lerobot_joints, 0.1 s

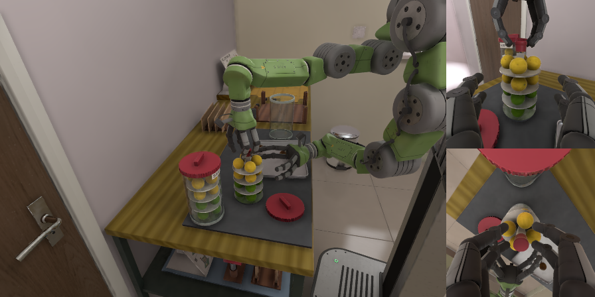R joints -45 39 43 16 139 120 -145, 494 217 212, 0 0 -100, 86 -51 0, 38, tips 18 -27 146, 18 27 147, -18 27 146, -18 -27 147. L joints -54 -18 27 65 52 123 -26, 430 143 133, 69 72 -3, 72 -69 0, 125, tips 18 71 147, 18 -71 147, -18 -71 147, -18 71 147. Torso joints 834. Base. Camera 184 861 632, 45 -74 -50, -88 -47 -8
{"right_j1.pos": -45.2, "right_j2.pos": 39.1, "right_j3.pos": 42.7, "right_j4.pos": 15.6, "right_j5.pos": 138.6, "right_j6.pos": 120.4, "right_j7.pos": -145.2, "right_grip.pos": 30, "right_thumb_x.pos": 18.4, "right_thumb_y.pos": -27.0, "right_thumb_z.pos": 146.5, "right_index_x.pos": 18.4, "right_index_y.pos": 27.3, "right_index_z.pos": 146.7, "right_middle_x.pos": -18.4, "right_middle_y.pos": 27.1, "right_middle_z.pos": 146.5, "right_ring_x.pos": -18.4, "right_ring_y.pos": -27.4, "right_ring_z.pos": 146.5, "left_j1.pos": -53.7, "left_j2.pos": -18.1, "left_j3.pos": 27.0, "left_j4.pos": 65.2, "left_j5.pos": 51.9, "left_j6.pos": 122.5, "left_j7.pos": -26.0, "left_grip.pos": 99, "left_thumb_x.pos": 18.4, "left_thumb_y.pos": 70.7, "left_thumb_z.pos": 146.9, "left_index_x.pos": 18.4, "left_index_y.pos": -70.6, "left_index_z.pos": 146.6, "left_middle_x.pos": -18.4, "left_middle_y.pos": -70.6, "left_middle_z.pos": 146.6, "left_ring_x.pos": -18.4, "left_ring_y.pos": 70.7, "left_ring_z.pos": 146.5, "t1.pos": 833.8, "forward.pos": 0.0, "left.pos": 0.0, "turn_left.pos": 0.0}

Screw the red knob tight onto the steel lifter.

{"right_j1.pos": -45.2, "right_j2.pos": 39.2, "right_j3.pos": 42.6, "right_j4.pos": 15.6, "right_j5.pos": 138.7, "right_j6.pos": 120.4, "right_j7.pos": -145.2, "right_grip.pos": 30, "right_thumb_x.pos": 18.4, "right_thumb_y.pos": -27.0, "right_thumb_z.pos": 146.5, "right_index_x.pos": 18.4, "right_index_y.pos": 27.2, "right_index_z.pos": 146.7, "right_middle_x.pos": -18.4, "right_middle_y.pos": 27.2, "right_middle_z.pos": 146.4, "right_ring_x.pos": -18.4, "right_ring_y.pos": -27.6, "right_ring_z.pos": 146.5, "left_j1.pos": -50.2, "left_j2.pos": -18.2, "left_j3.pos": 26.4, "left_j4.pos": 65.7, "left_j5.pos": 53.8, "left_j6.pos": 117.5, "left_j7.pos": -23.2, "left_grip.pos": 99, "left_thumb_x.pos": 18.4, "left_thumb_y.pos": 70.2, "left_thumb_z.pos": 146.0, "left_index_x.pos": 18.4, "left_index_y.pos": -70.1, "left_index_z.pos": 146.6, "left_middle_x.pos": -18.4, "left_middle_y.pos": -70.1, "left_middle_z.pos": 146.6, "left_ring_x.pos": -18.4, "left_ring_y.pos": 70.1, "left_ring_z.pos": 146.6, "t1.pos": 833.8, "forward.pos": 0.0, "left.pos": 0.0, "turn_left.pos": 0.0}
